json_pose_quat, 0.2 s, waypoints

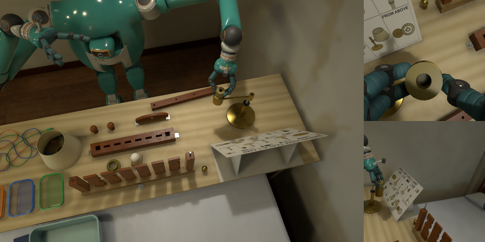R 389 -53 545, 57 82 -7, 79 -53 32, 126, tips 0 -75 146, 12 74 147, -12 74 147. L 503 461 285, 43 -20 -88, -44 -90 -1, 26, tips 0 22 145, 12 -21 147, -12 -20 146. Base. Camera 1039 175 1217, -42 9 -90, 21 98 0
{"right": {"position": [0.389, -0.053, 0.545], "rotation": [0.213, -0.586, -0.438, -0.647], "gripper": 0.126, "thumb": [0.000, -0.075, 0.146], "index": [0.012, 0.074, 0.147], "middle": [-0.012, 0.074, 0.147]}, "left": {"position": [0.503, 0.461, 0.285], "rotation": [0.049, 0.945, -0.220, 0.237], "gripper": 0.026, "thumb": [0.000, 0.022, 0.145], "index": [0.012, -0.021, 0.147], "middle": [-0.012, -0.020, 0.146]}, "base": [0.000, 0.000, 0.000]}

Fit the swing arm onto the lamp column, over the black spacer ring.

{"left": {"position": [0.497, 0.458, 0.277], "rotation": [0.036, 0.949, -0.224, 0.219], "gripper": 0.011, "thumb": [0.000, -0.004, 0.134], "index": [0.012, 0.002, 0.138], "middle": [-0.012, -0.002, 0.139]}}
